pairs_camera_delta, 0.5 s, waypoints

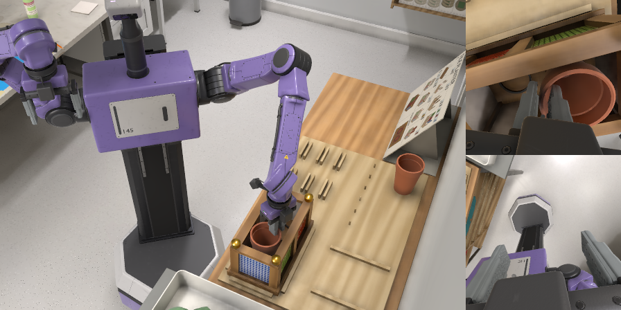R -420 -98 1295, 2 70 72, -98 16 -13, 94. L 129 214 1597, 1 70 72, -81 43 -40, 17. Base. Camera 1454, -1 -70 -72

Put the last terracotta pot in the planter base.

R: position x=+0 y=+0 z=+0 | L: position x=+78 y=-71 z=-4 rotation rx=+0.0 ry=-0.1 rz=+0.0 grip=+16 | base forward=+0 left=+0 turn_left=+0.0
